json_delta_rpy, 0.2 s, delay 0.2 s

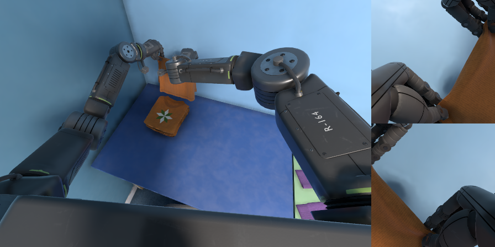R 704 41 1073, 51 -17 -84, 85 -5 53, 2, tips 9 29 104, 18 43 106, 2 44 107, -11 40 103, -23 40 92. L 744 168 1073, 51 -17 -84, -62 60 -50, 0, tips 16 -31 105, 18 -45 106, 4 -42 107, -11 -38 102, -23 -40 92. Base. Head 4 57. Camera 125 7 1496, 54 4 -84, 8 -100 0

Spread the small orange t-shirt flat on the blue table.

{"right": {"position": {"x": 3.3, "y": -0.6, "z": -9.0}, "rotation": {"roll": -0.1, "pitch": -0.2, "yaw": 0.1}, "grip": 0.00}, "left": {"position": {"x": 3.2, "y": -0.8, "z": -8.4}, "rotation": {"roll": -0.1, "pitch": -0.5, "yaw": 0.4}}}
